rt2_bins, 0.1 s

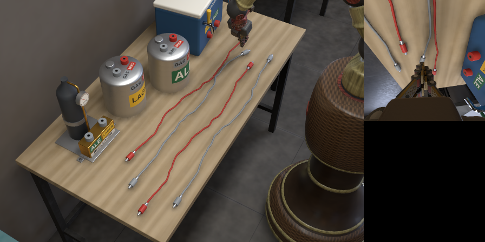R 531 -245 103, -7 -42 -91, 94 -32 7, 0. Base. Camera 314 1349 1460, 19 -61 -77, -96 -29 -1

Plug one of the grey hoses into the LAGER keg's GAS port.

0 129 127 125 129 130 115 180 128 128 128
